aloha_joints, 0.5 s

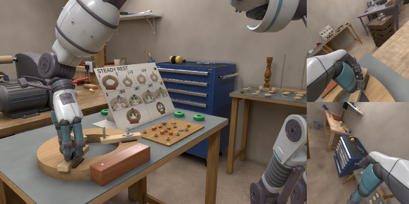R joints 112 21 -60 113 67 -115 78, 599 54 573, 0 0 -100, 100 0 0, 119, tips 21 -14 152, 30 130 154, 6 130 155. L joints 85 128 -128 78 -75 74 -26, -251 869 79, 0 0 -100, 83 56 0, 29, tips 27 -32 153, 34 -80 155, 8 -81 154. Torso joints 517. Base. Camera -887 663 373, 97 -5 -24, -5 -100 0
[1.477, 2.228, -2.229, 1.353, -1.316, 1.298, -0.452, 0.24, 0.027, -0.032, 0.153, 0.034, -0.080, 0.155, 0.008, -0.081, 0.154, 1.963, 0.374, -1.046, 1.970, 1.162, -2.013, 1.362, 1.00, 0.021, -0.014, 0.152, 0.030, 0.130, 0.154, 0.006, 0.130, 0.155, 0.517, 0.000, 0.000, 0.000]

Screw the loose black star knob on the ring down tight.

[1.473, 2.230, -2.228, 1.362, -1.325, 1.290, -0.458, 0.25, 0.027, -0.032, 0.153, 0.034, -0.081, 0.154, 0.008, -0.082, 0.154, 1.964, 0.374, -1.046, 1.970, 1.163, -2.013, 1.362, 1.00, 0.021, -0.014, 0.152, 0.030, 0.130, 0.154, 0.006, 0.130, 0.155, 0.517, 0.000, 0.000, 0.000]
